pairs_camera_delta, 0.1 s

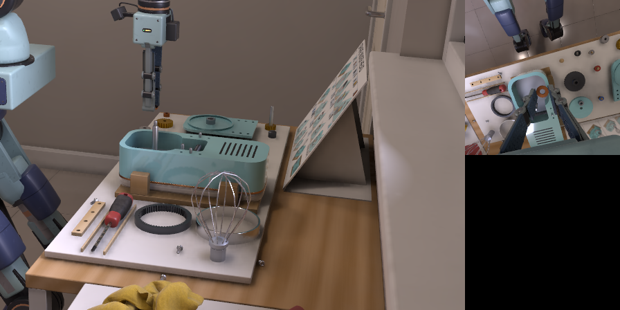R -169 -118 1563, -6 93 36, 16 -35 92, 29. Base. Camera 1366, 6 -93 -35

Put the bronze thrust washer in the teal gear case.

position x=+11 y=+12 z=-32 rotation rx=-0.3 ry=+0.0 rz=+0.1 grip=-6 | base forward=+0 left=+0 turn_left=+0.0
